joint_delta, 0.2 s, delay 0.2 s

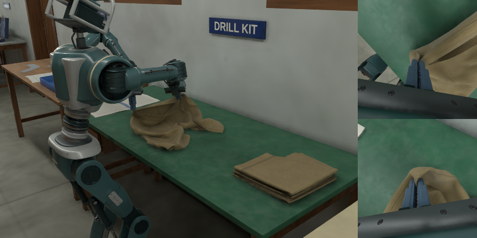R joints 87 -2 -105 62 -110 44 -148, 604 127 925, 49 35 -80, 68 -73 10, 4. L joints 115 33 -127 133 89 -60 139, 312 127 932, 3 0 -100, 71 -71 2, 3. Torso joints 414. Base. Camera -541 -1436 1519, 55 76 -35, 80 -60 -4

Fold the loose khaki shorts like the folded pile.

R494487496479488494509496 L482512500498503493480498 B500500500
